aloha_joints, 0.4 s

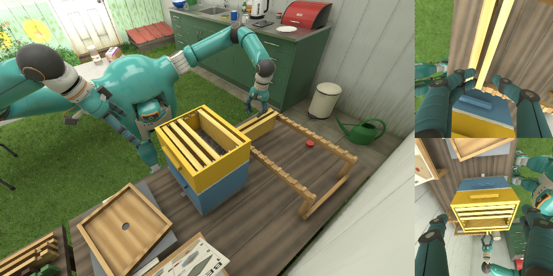R joints 136 77 -80 94 -48 92 54, 459 -161 1185, 0 37 -93, -100 2 0, 126, tips 0 -75 146, 12 74 146, -12 74 147. L joints 129 93 -113 98 -67 81 38, 458 400 954, -10 -4 -99, 97 23 -11, 28, tips 0 23 145, 12 -22 146, -12 -22 146. Torso joints 426. Base. Camera 949 -186 1528, -61 37 -70, 58 81 -8
[2.243, 1.618, -1.979, 1.716, -1.169, 1.419, 0.665, 0.22, 0.000, 0.023, 0.145, 0.012, -0.022, 0.146, -0.012, -0.022, 0.146, 2.365, 1.345, -1.397, 1.632, -0.836, 1.597, 0.946, 1.00, 0.000, -0.075, 0.146, 0.012, 0.074, 0.146, -0.012, 0.074, 0.147, 0.426, 0.000, 0.000, 0.000]

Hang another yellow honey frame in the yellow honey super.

[2.096, 1.627, -1.996, 1.642, -1.225, 1.309, 0.322, 0.22, 0.000, 0.023, 0.145, 0.012, -0.022, 0.146, -0.012, -0.022, 0.146, 2.365, 1.345, -1.397, 1.631, -0.836, 1.598, 0.945, 1.00, 0.000, -0.075, 0.146, 0.012, 0.074, 0.147, -0.012, 0.073, 0.147, 0.426, 0.000, 0.000, 0.000]
